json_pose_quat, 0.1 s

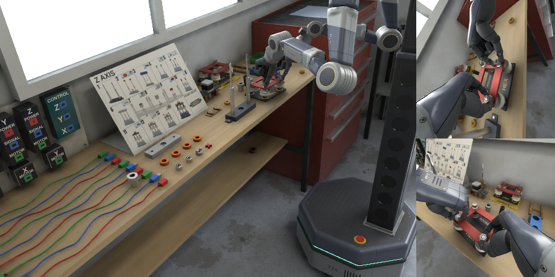R 388 52 79, -13 51 -85, 97 23 -1, 4, tips 14 33 124, 16 59 126, 7 44 69, -10 40 61, -21 40 55. L 400 158 79, 18 16 -97, -66 75 1, 4, tips 16 -33 124, 16 -60 126, 6 -44 70, -10 -40 62, -21 -39 56. Base. Camera -336 1414 698, 56 -65 -51, -79 -61 -8
{"right": {"position": [0.388, 0.052, 0.079], "rotation": [0.217, -0.597, -0.754, -0.166], "gripper": 0.004, "thumb": [0.014, 0.033, 0.124], "index": [0.016, 0.059, 0.126], "middle": [0.007, 0.044, 0.069], "ring": [-0.010, 0.040, 0.061], "little": [-0.021, 0.040, 0.055]}, "left": {"position": [0.400, 0.158, 0.079], "rotation": [0.112, -0.348, 0.930, 0.045], "gripper": 0.004, "thumb": [0.016, -0.033, 0.124], "index": [0.016, -0.060, 0.126], "middle": [0.006, -0.044, 0.070], "ring": [-0.010, -0.040, 0.062], "little": [-0.021, -0.039, 0.056]}, "base": [0.000, 0.000, 0.000]}

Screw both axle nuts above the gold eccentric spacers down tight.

{"right": {"position": [0.388, 0.053, 0.079], "rotation": [0.194, -0.691, -0.667, -0.197], "gripper": 0.000, "thumb": [0.016, 0.045, 0.121], "index": [0.018, 0.047, 0.121], "middle": [0.007, 0.044, 0.067], "ring": [-0.010, 0.040, 0.059], "little": [-0.021, 0.040, 0.053]}, "left": {"position": [0.400, 0.158, 0.080], "rotation": [0.116, -0.228, 0.966, 0.030], "gripper": 0.000, "thumb": [0.016, -0.045, 0.121], "index": [0.017, -0.048, 0.121], "middle": [0.006, -0.044, 0.067], "ring": [-0.010, -0.040, 0.060], "little": [-0.020, -0.039, 0.055]}}
